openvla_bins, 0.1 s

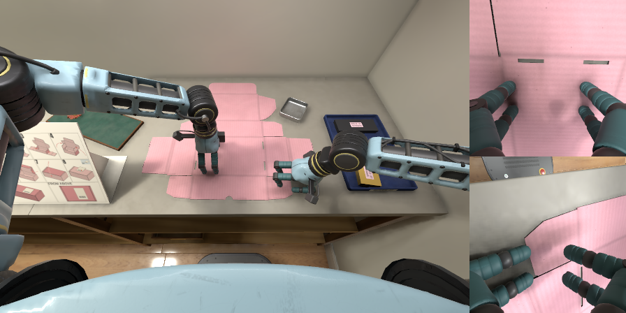R 151 81 575, -40 42 81, -90 -35 -26, 34, tips 19 -25 109, 19 25 110, -19 25 110, -19 -25 109. L -76 3 610, 0 53 85, 0 -85 53, 81, tips 18 49 131, 19 -49 131, -19 -49 131, -19 52 131. Base. Head 0 58. Camera 535, 0 -53 -85

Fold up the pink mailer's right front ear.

126 129 127 128 128 128 77 128 128 128 128 128 128 128 128 128 128 128 128 126 129 127 128 128 128 189 128 128 128 128 128 128 128 129 129 128 127 129 128 128 128 128 128
